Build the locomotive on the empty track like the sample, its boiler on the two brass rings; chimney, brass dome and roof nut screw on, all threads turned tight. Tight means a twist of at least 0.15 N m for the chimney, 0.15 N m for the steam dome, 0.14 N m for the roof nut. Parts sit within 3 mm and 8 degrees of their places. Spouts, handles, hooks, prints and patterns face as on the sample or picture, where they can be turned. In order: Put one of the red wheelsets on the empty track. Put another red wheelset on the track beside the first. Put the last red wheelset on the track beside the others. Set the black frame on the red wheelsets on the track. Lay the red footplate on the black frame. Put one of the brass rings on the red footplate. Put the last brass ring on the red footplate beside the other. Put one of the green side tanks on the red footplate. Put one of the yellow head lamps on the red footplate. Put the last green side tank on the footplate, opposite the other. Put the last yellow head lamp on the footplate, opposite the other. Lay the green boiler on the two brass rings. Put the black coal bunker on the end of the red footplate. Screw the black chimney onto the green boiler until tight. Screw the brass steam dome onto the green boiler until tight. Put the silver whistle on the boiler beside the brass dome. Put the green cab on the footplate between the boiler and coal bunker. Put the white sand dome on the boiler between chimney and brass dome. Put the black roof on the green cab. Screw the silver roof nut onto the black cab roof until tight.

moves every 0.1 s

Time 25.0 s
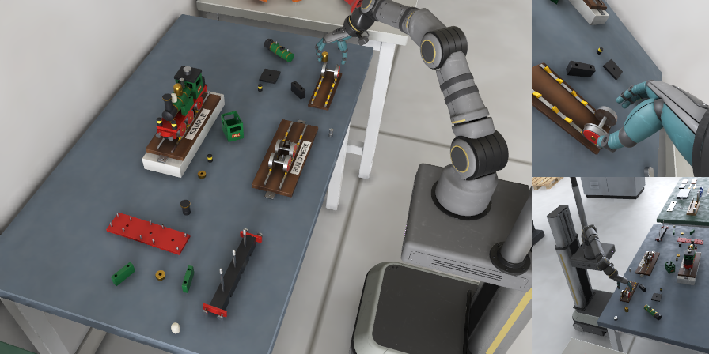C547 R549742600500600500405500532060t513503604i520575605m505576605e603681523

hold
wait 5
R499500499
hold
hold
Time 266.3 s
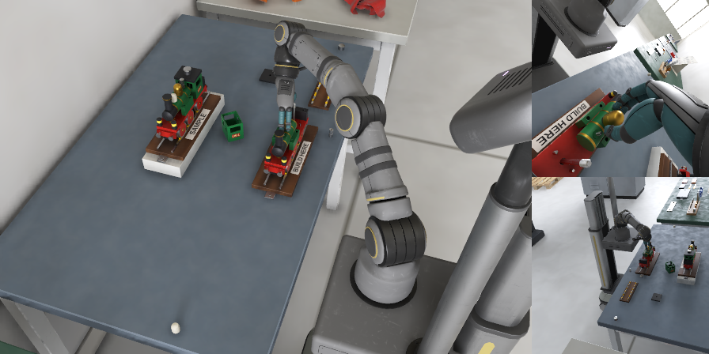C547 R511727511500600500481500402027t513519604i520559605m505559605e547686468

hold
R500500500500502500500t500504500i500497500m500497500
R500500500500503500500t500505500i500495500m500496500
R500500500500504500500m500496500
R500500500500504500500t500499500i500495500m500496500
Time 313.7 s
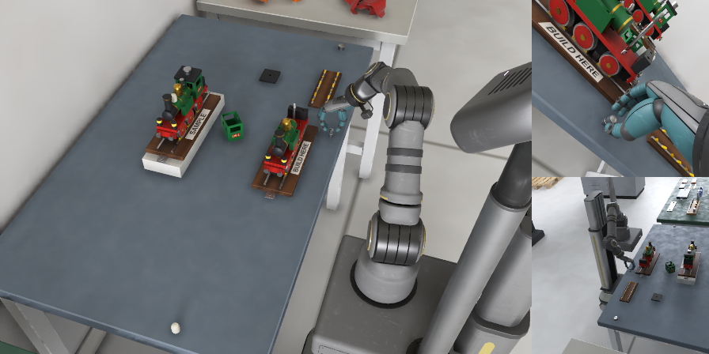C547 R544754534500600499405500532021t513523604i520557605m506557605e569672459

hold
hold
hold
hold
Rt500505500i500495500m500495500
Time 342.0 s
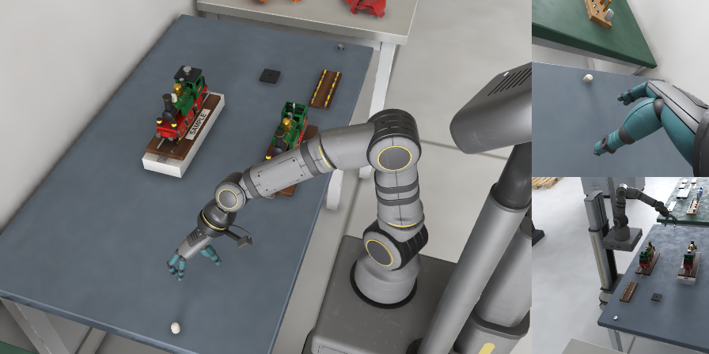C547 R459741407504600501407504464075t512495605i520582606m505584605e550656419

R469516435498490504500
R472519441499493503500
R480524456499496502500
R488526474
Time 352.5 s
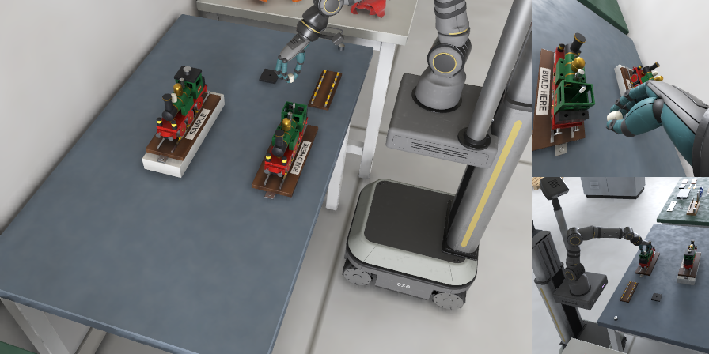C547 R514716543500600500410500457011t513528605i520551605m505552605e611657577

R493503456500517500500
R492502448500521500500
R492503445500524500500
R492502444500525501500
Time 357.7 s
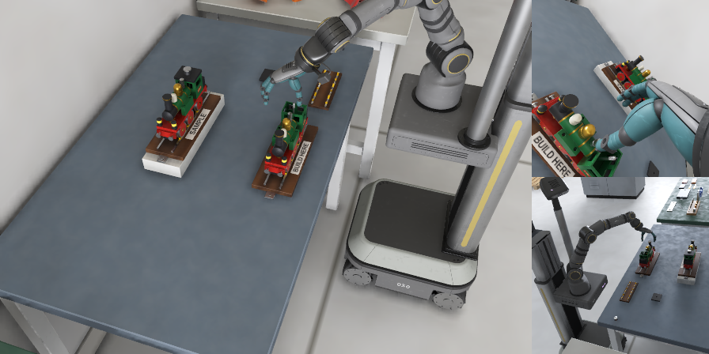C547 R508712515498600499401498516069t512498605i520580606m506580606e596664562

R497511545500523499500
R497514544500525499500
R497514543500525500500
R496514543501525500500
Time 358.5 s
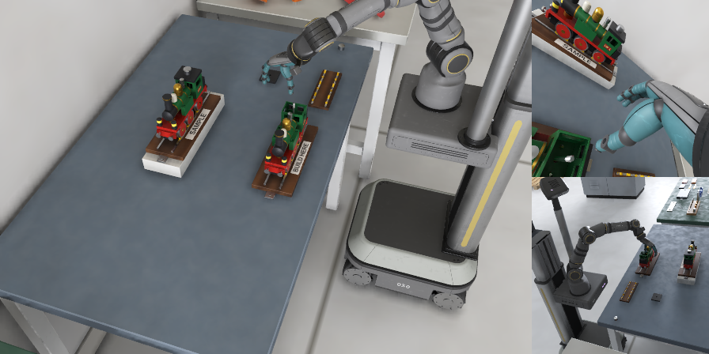C547 R506721541499600499424499565069t512498605i520580606m506580606e597664565

R497515542500525500500
R496514543500525499500
R497514543500525499500
R496514543500525499500
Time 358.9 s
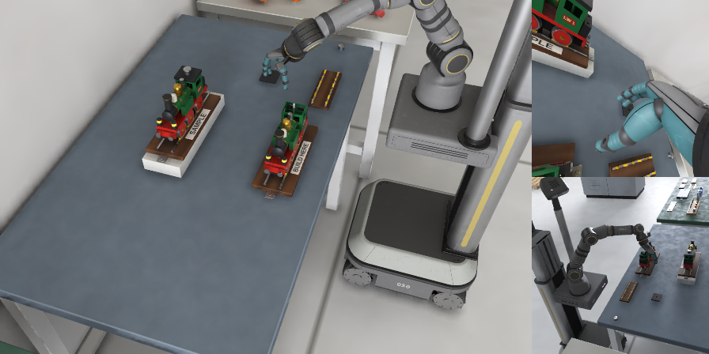C547 R505725555499600500445500583069t512498605i520580606m506580606e593665565

R497514542501525500500
R497515542501525500500e483511507
R497515542500526500500e483512508
R497515542500525500500
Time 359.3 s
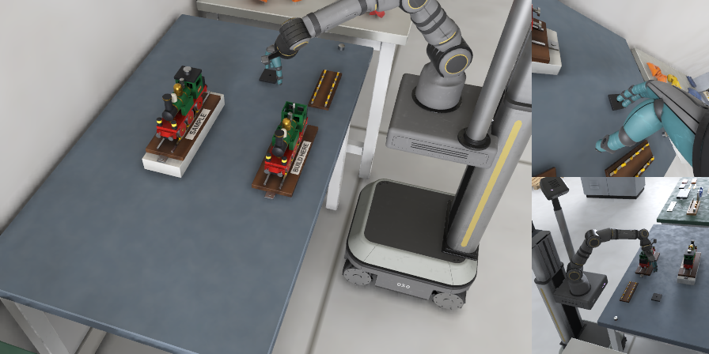C547 R504730568500600500470500595069t512498605i520580606m506580606e589668567

R497515542500525500500
R497515542500525500500
R497514542500525500500
R496514542500525500500
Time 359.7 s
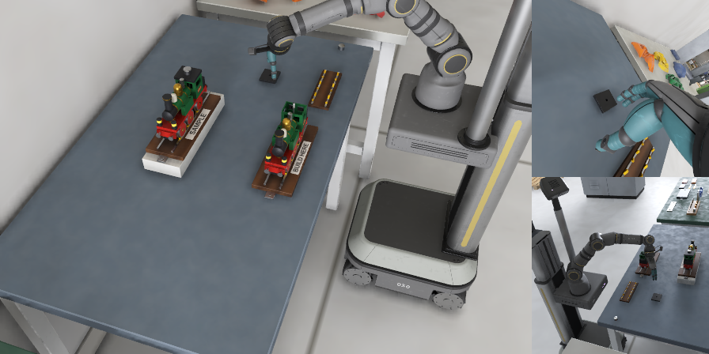C547 R503735581500600500497500600069t512498605i520580606m506580606e583673569

R497514542500525500500
R497516544500525500500
R497519546500524500500
R497525544500519500500
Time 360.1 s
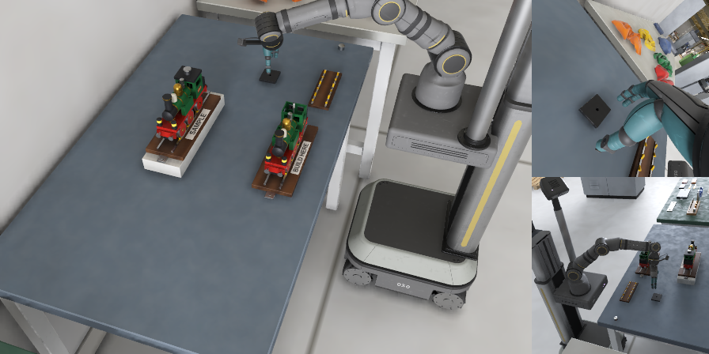C547 R501740594500600500524500597069t512498605i520580606m506580606e576680573

R497533537500512500500
R498536526
R499535515
R500527508
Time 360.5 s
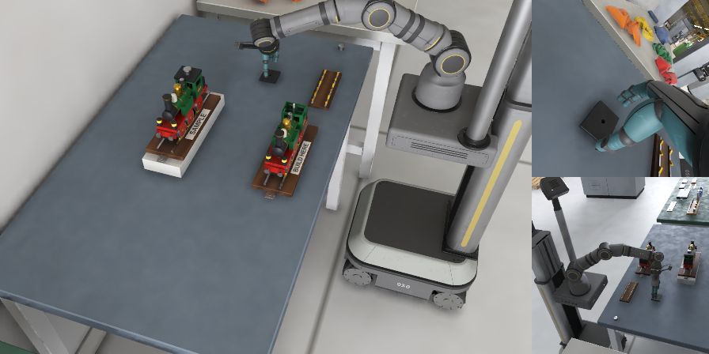C547 R501751603500600500531500595069t512498605i520580606m506580606e572686576

hold
R501507502
hold
R500500500
hold
R500501500
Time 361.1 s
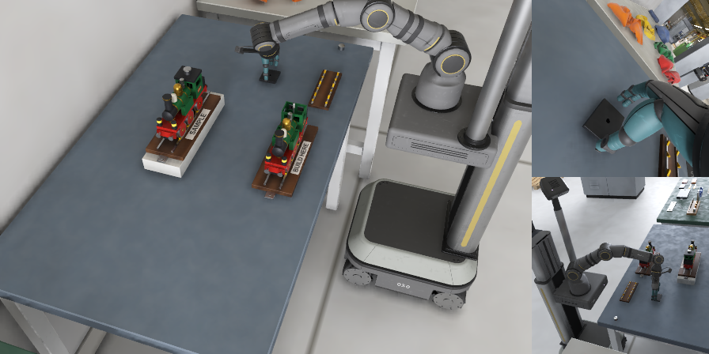C547 R501754603500600500531500595069t512498605i520580606m506580606e571687576

R500505500
R500511500
R500513500
R500513500
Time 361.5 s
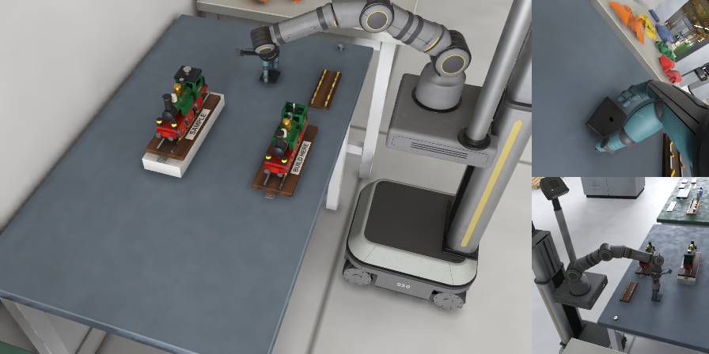C547 R501757603500600500531500595069t512498605i520580606m506580606e571688576

hold
hold
R500501501
hold
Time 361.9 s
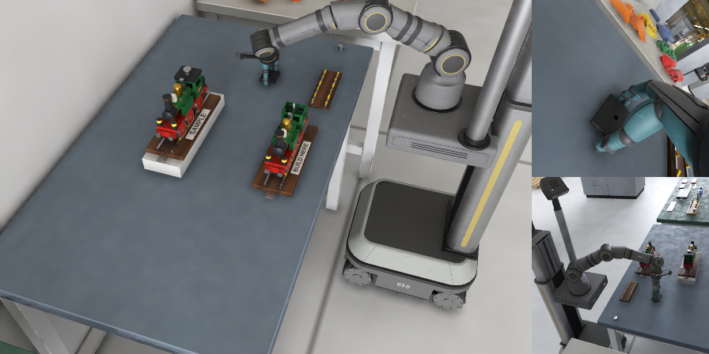C547 R501759603500600500531500595069t512498605i520580606m506580606e570689576

hold
R500500501t500504500i500497500m500496500
R500501501
Ri500497500m500496500
Rt500503500i500497500m500495500
Rt500503500i500497500
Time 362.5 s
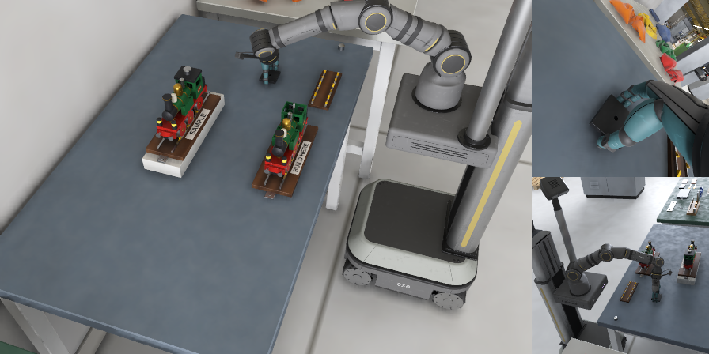C547 R501759603500600500531500595061t513503605i520577606m506577605e570689576

Rt500503500i500497500m500495500
Rt500503500i500497500m500495500
Rt500503500i500497500m500495500
Rt500499500i500501500m500499500
R500499500t500506500i499498500m500497500
R500491500t501513499i499495500m500494499
R501481498t501517499i499493500m500492499
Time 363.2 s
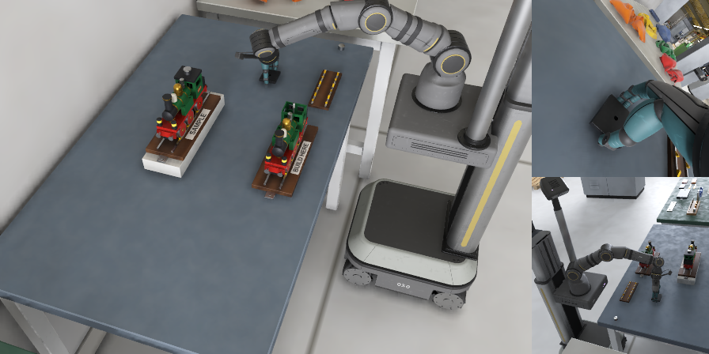C547 R501759603500600500531500595055t513506605i520574606m506574605e570689576

R503469489500498500500i500493500
R505464478500494500500t500516499i500491500m500490499
R507466469500488500500
R508472464500482500500
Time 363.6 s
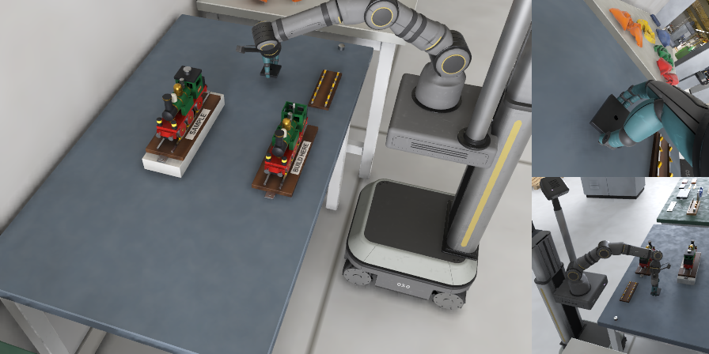C547 R502749597500600500526500597054t513506605i520573606m506573605e574683574

R509477462500477500500
R509480462500475500500
R508481462499474499500
R508481463499474499500
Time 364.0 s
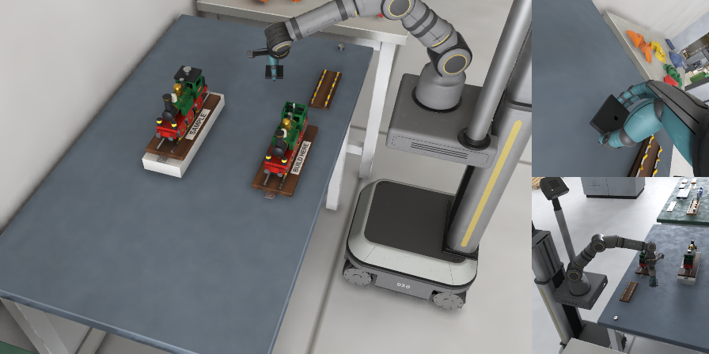C547 R504742585500600500500500600054t513506605i520573606m506573605e582674570

R508481462500474499500
R508481462500474500500
R508481462500475500500
R508481463500475500500
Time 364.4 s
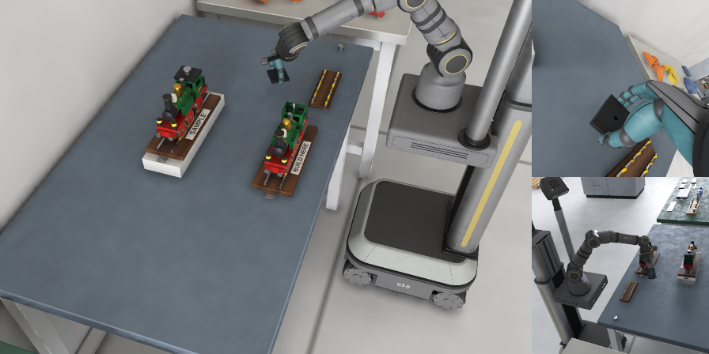C547 R506737575500600500475500597054t513506605i520573606m506573605e589668568

R508481463499475500500
R509481463499474500500
R509481463500474500500
R508481463500474500500
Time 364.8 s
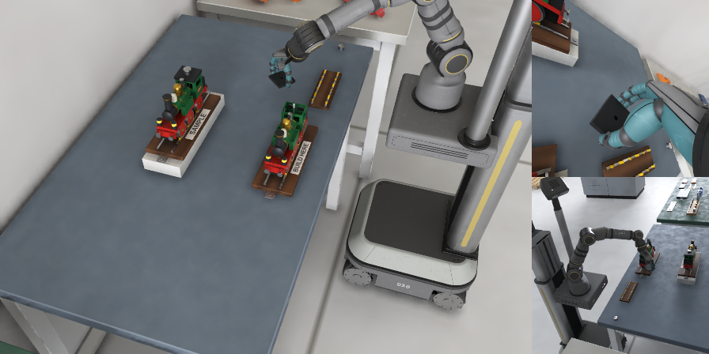C547 R509731561500600500446500584054t513506605i520573606m506573605e597663568

R508481463500474500500
R508481462500474500500
R508481463500474500500
R508481463499474500500t501517498
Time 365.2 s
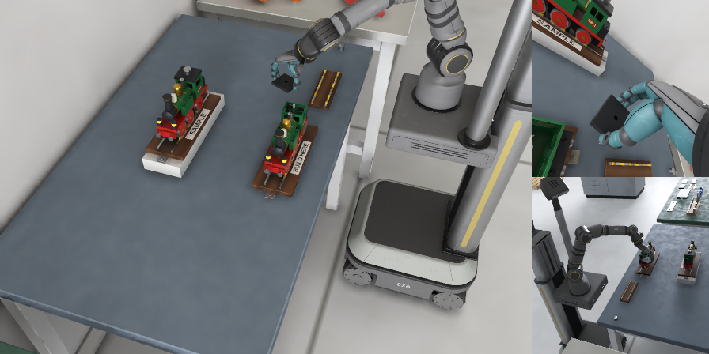C547 R512725549500600501425500566054t513506605i520573606m506573605e602661567

R508481463499475500500
R508481462499475500500
R509481459500476500500
R509483457500479500500
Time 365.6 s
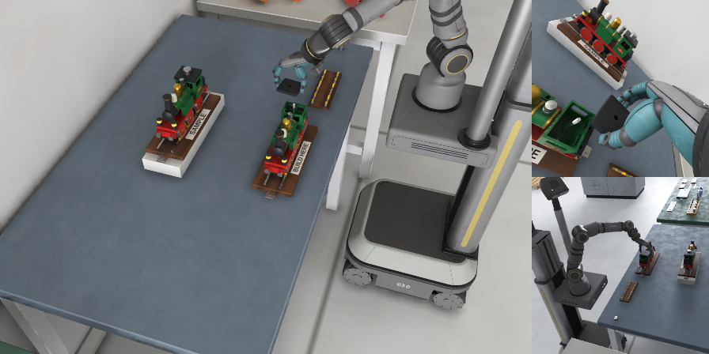C547 R514719536500600500410500543054t513506604i520573606m506573605e606659567

R508495465500485500500
R505508476
R502513489
R501509495
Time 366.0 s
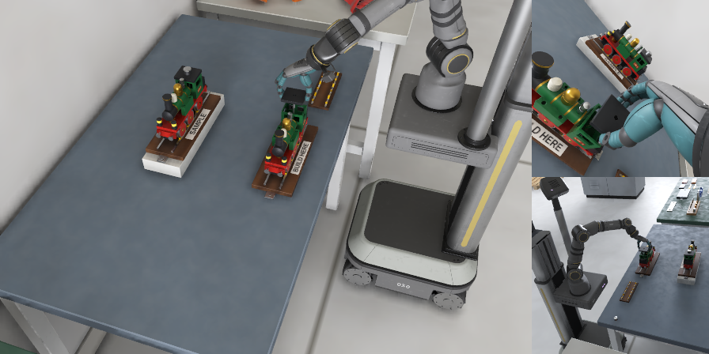C547 R516719527500600500405500531054t513506604i520573606m506573605e606659566

hold
hold
hold
hold
R500501502500500501500
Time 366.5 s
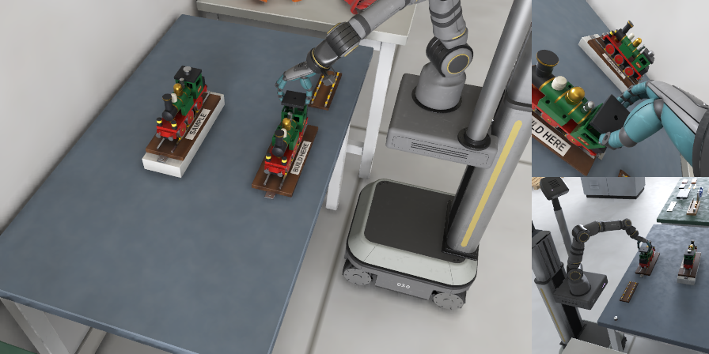C547 R516720526500600500405500530054t513506604i520573606m506573605e605660566

R499504502501500501500
R499505502
R499507501
R500509501500500501500
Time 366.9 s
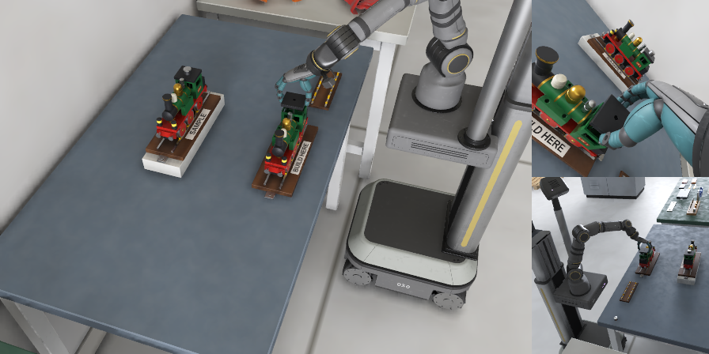C547 R516722527499600501405499530054t513506604i520573606m506573605e605660566

R500512501
R500511501
R500510501
R500508501
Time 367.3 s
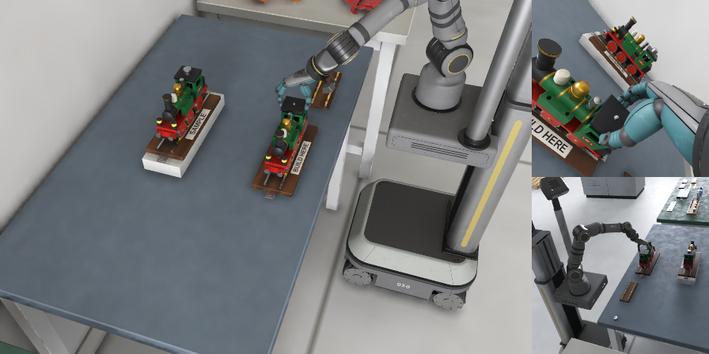C547 R516726527498600501405498530054t513506604i520573606m506573605e605660565

R500506501
R500504501
hold
Rt502517499m499490499
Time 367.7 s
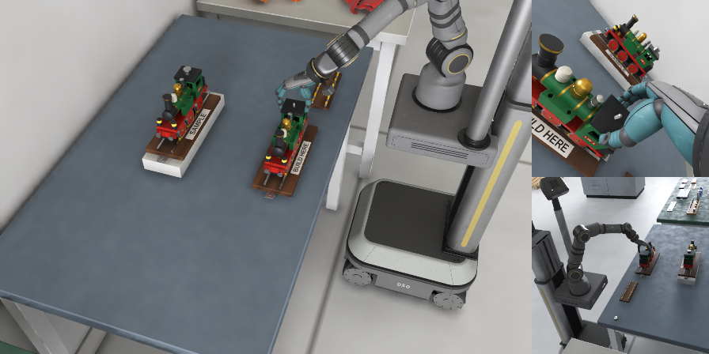C547 R516727526499600501405498530054t513506604i520573606m506573605e604660565

hold
hold
Rt501509500i500496500m500495499
R500499501t499500500i501500500m501500500
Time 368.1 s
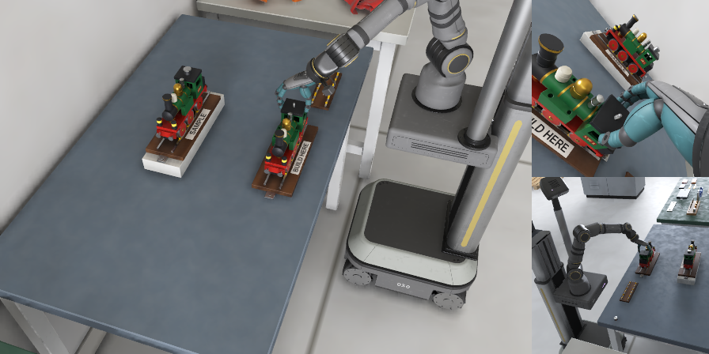C547 R516727527499600501405498530055t513506605i520573606m505573605e604660565

Rt499499500i500501500m500501500
Rt500499500i500502500m500502500
Rt500499500i500502500m500502500
Rt500498500i500503500m500503500
Rt500495500i500504500m500504500
Rt500496500i499502500
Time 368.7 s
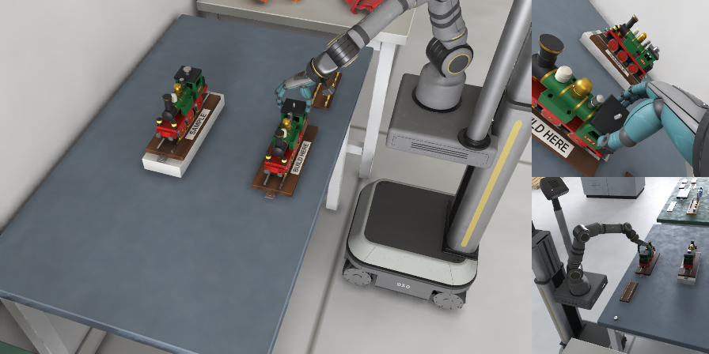C547 R516727526499600501405498530062t513502605i521577606m506577606e604660565

Rt500498500
hold
R500494501
R500485502i500501500
R504481512
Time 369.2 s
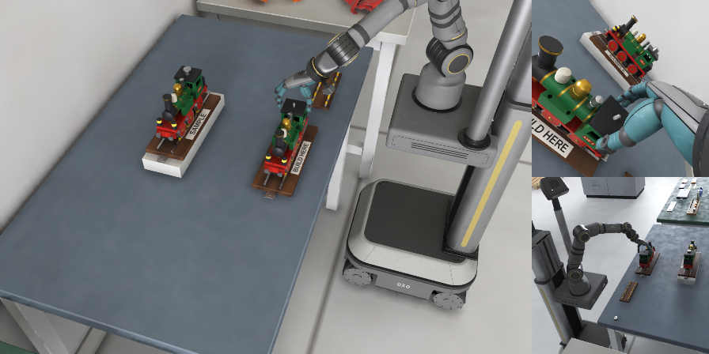C547 R516727526499600501405498530066t513500605i520578606m506579606e605660565

R510485529500498500500
R517494546500494500500
R523503559500489499500
R525510565500484499500
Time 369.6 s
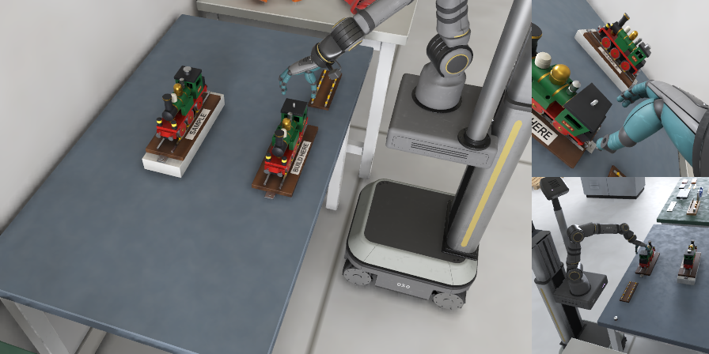C547 R520723538499600501403498525066t513500605i520579606m506579606e614657570

R526514568500482500500
R526515569500481500500
R527515569500481500500
R527515569500481500500
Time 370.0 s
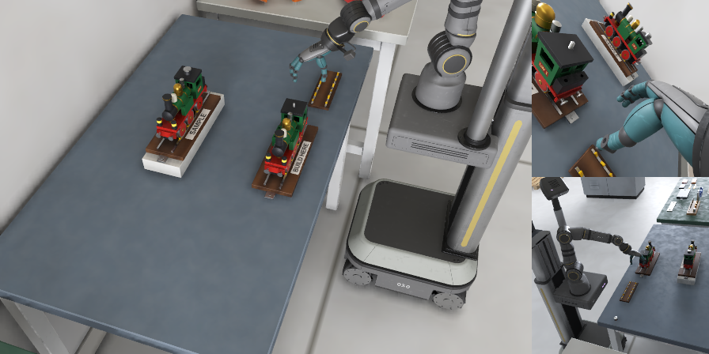C547 R529728559499600500400499505066t513500605i520579606m506579606e628655574

R526515569500481500500
R526515568500480500500
R526515568500480500500
R526515568500480500500
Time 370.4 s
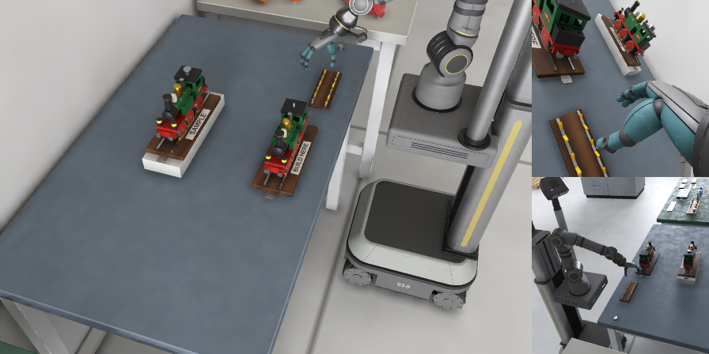C547 R537732580499600500401499484066t513500605i520579606m506579606e635655579

R526516568501480500500
R526516569501480500500
R526516569501480499500
R526515569501480500500
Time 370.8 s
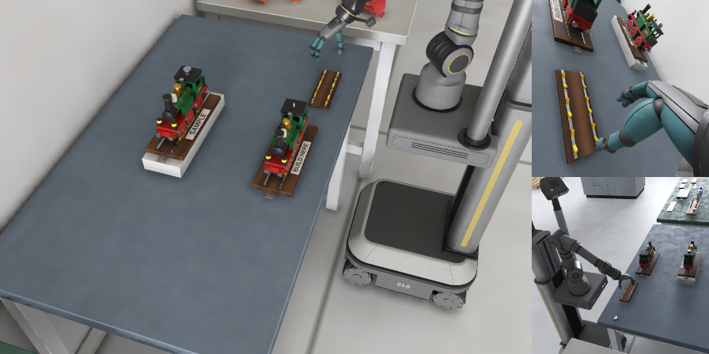C547 R545737599500600499406499466066t513500605i520579606m506579606e631655582

R526514569501480500500e429505490
R526514569501480501500e419513497
R526515569501480500500
R525518567500482500500
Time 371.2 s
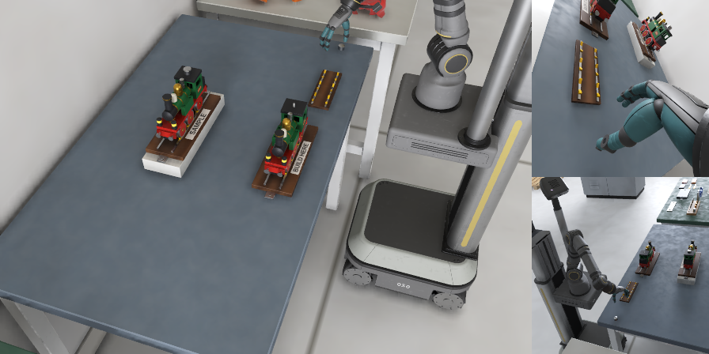C547 R554742623500600500417500445066t513500605i520579606m506579606e608658581

R525521563500486500500
R521525551500491500500
R514527534500495500500
R507524517
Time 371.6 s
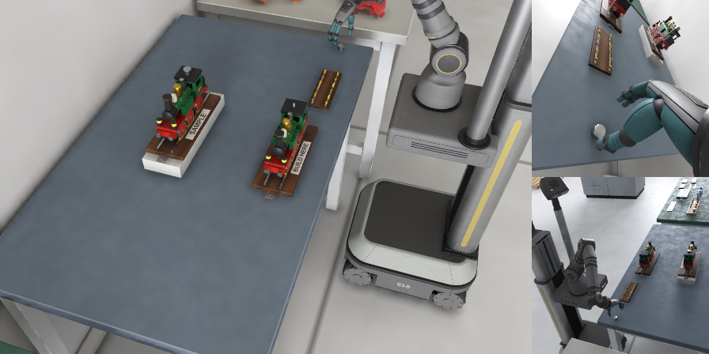C547 R561749641500600500424500434066t513500605i520579606m506579606e593668592

R503515507
R501507502
hold
hold
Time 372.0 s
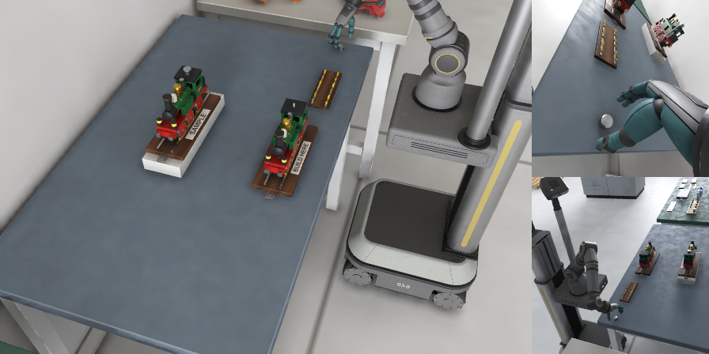C547 R562753642500600500425500434066t513500605i520579606m506579606e591670594

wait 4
R500500499
hold
hold
hold
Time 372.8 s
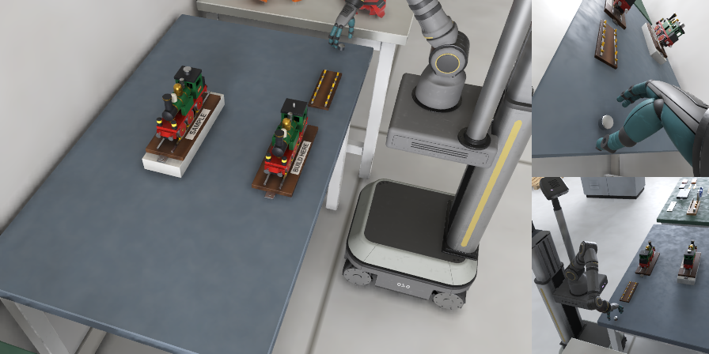C547 R562753642500600500425500434066t513500605i520579606m506579606e591669594

R500506501t500503500i500499500m500498500
R500513501t500508500i500493500m500492500
R500516501t500512500i500490500m500488500e491508504
R500515500t500511500i500490500m500488500
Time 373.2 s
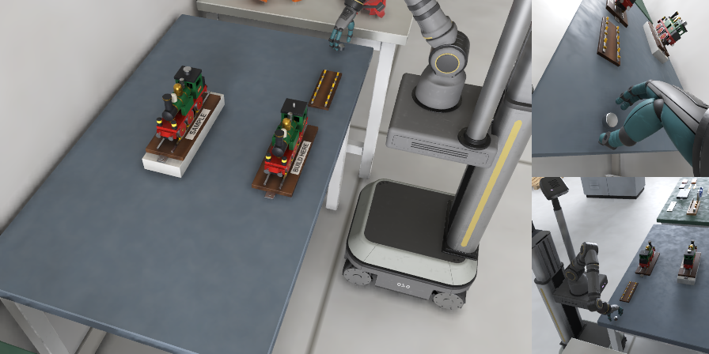C547 R562757642500600500425500434049t513509605i520571606m506570606e590671595

Rt500510500i500490500
R500505500t500503500i500496500m500494500
Rt500503500i500495500
Rt500500499i500498500m500498500
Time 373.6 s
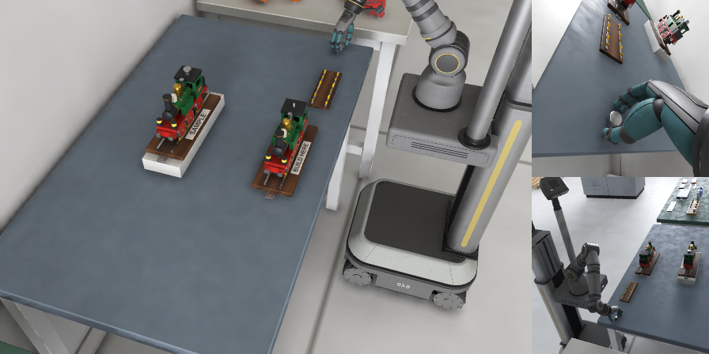C547 R562758642500600500425500434035t513515605i520564606m506562606e589672595

Rt500506499i500495499m500497499
Rt500501500i500498500m500499500
Rt500504500i500496499m500497499
Ri500495500m500495500
R500501500t500504500i500495500
Rt500503500i500496500m500496500
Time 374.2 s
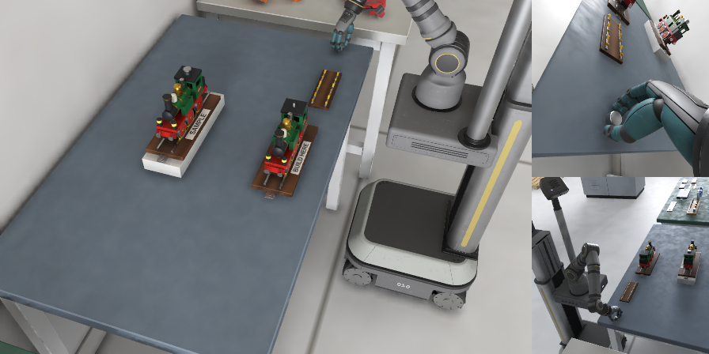C547 R562758642500600500425500434026t513519604i520558605m506558605e589672595

Rt500503500i500495500m500495500
Rt500503500i500495500m500495500
Rt500504500i500495500m500495500
Rt500499500i500495500m499500500
